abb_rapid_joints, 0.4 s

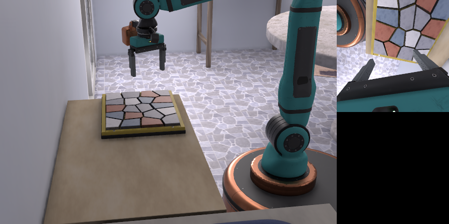R joints -5 -5 109 0 77 63, 593 48 928, 0 0 -100, 84 54 0, 107. Camera 548 1505 1423, -2 -91 -41, -100 2 -1
MoveAbsJ [-5.1,-5.5,108.9,0.1,76.6,62.6], vmax, fine, tool0;
g_MoveTo 106.6;

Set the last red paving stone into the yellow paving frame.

MoveAbsJ [-5.1,-5.9,105.7,0.1,80.2,62.4], vmax, fine, tool0;
g_MoveTo 110.0;
